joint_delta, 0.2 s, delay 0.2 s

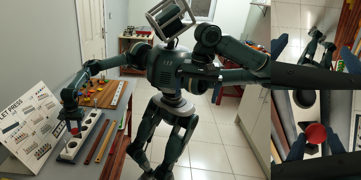R joints 79 26 -85 68 -99 86 -4, 566 -159 86, 0 1 -100, 72 -70 -1, 43. L joints 157 66 -120 104 -57 115 -111, 335 350 424, 0 0 -100, 50 -86 0, 110. Torso joints 393. Base. Camera 874 622 740, -61 -64 -47, -74 68 3

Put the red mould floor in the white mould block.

R507342497271495482435490 L500499500500501500501500 B500500500
